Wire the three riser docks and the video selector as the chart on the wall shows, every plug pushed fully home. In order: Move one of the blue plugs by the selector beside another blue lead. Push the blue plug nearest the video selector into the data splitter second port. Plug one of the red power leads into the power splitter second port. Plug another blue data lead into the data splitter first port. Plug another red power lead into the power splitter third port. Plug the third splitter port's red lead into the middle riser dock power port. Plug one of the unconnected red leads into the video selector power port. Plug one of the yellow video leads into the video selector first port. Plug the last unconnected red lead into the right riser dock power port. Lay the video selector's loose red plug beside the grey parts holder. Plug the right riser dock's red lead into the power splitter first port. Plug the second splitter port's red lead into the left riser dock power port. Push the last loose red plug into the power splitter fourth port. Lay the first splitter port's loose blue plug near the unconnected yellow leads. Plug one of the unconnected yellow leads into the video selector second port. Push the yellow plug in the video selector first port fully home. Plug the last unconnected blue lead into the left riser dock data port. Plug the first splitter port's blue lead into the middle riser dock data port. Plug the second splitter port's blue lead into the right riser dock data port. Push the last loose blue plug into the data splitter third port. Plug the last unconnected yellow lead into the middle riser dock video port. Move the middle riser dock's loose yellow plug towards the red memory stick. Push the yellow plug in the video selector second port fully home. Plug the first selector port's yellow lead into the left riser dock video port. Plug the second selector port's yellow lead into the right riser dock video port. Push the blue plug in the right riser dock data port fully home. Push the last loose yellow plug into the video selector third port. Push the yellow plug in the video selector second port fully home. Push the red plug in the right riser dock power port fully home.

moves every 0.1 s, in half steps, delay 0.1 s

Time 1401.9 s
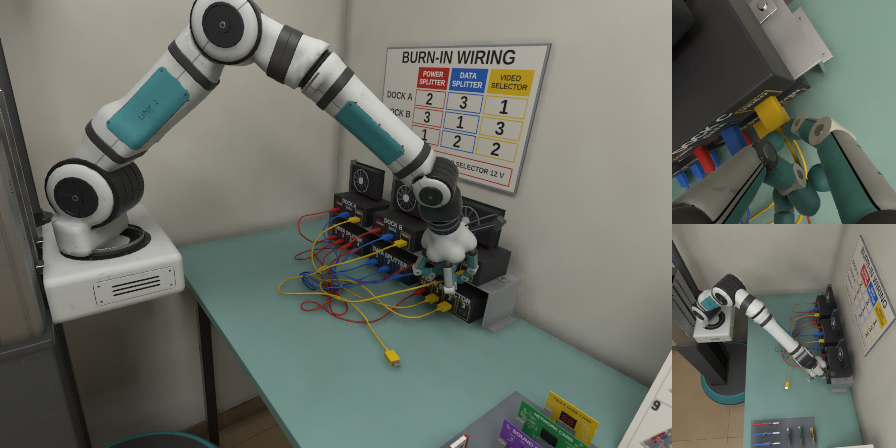C522 R569598430538587530427548452039t500528600i509499646m516522608r484522608l492500646e460488412

R500496500i478493486l521492488
R500496498l522493487
R500496500
hold
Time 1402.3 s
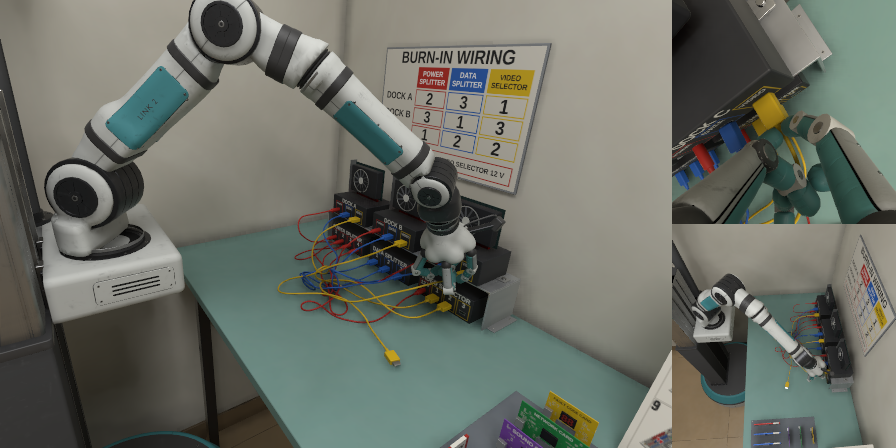C522 R568598430538588530427548452039t500528599i510496647m516522608r484522608l492496646e459487411

hold
Ri508497500l491497501
Ri509497501
Ri509497500l491497501
Ri509496500l491495500
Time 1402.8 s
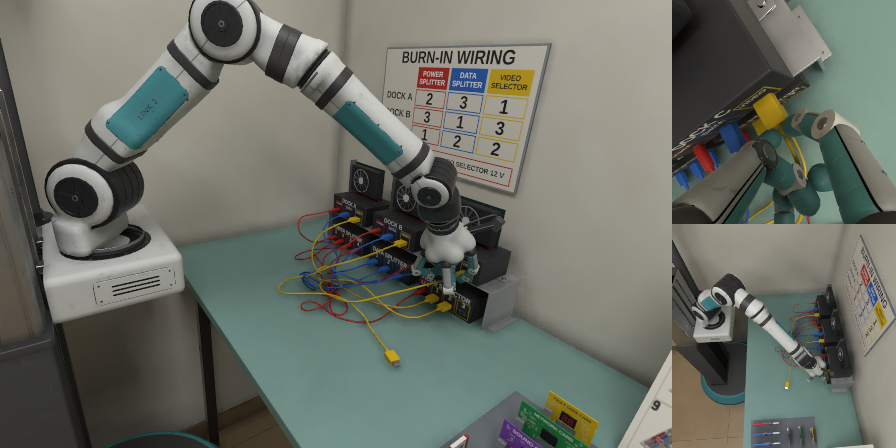C522 R569598430538587530427548452039t500528600i513496645m516522608r484522608l488497645e459487411

R500496500i510494501l492493500
Ri504498501l493491499
Ri500500501l493495501
Rl498501502
